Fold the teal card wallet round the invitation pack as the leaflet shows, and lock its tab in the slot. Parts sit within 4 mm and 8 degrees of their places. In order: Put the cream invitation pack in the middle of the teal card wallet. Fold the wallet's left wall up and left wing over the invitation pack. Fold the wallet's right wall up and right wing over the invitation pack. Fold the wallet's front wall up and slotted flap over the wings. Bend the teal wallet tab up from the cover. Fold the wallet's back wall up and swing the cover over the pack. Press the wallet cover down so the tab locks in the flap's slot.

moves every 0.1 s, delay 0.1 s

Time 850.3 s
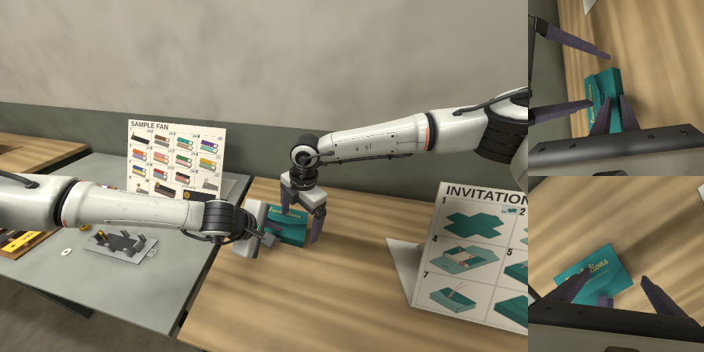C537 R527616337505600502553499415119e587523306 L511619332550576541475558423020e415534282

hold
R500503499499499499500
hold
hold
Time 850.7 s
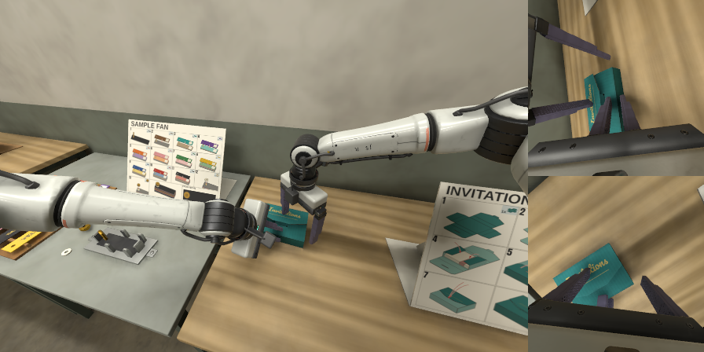C537 R527616337505600502553499415119e587523306 L511619332550576541475558423020e415534282

hold
R500501500
R500500500
R500499500
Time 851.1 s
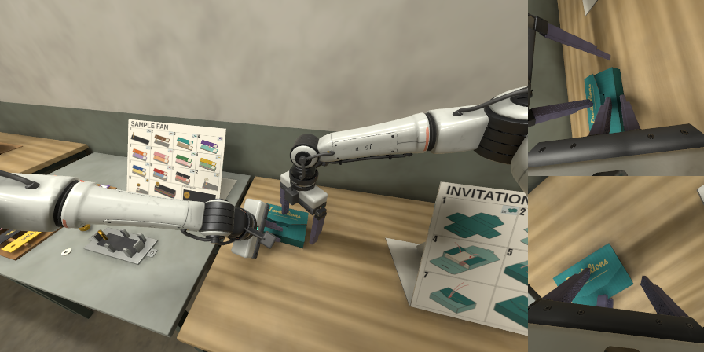C537 R527616337505600502554499416120e587523306 L511619332550576541475558423020e415534281

L498504499
L498504498
L498504498
L498504498
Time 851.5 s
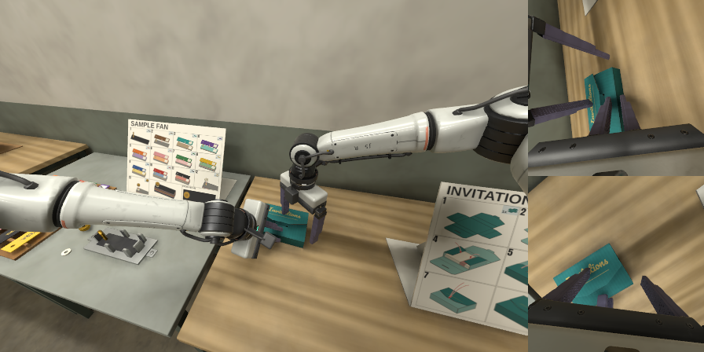C537 R527615337506600502554498416120e587523306 L511619332550576542475558423020e414534281

hold
hold
hold
R500501500 L498504499
L498504498
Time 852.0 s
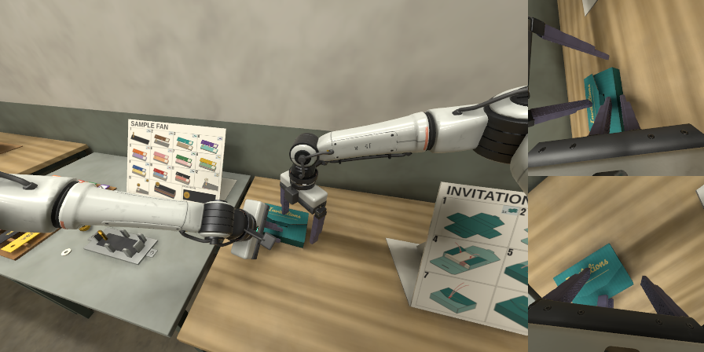C537 R527615337506600502554498416120e587523306 L511619331550576541475558423020e414534281

hold
hold
hold
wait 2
R500502500
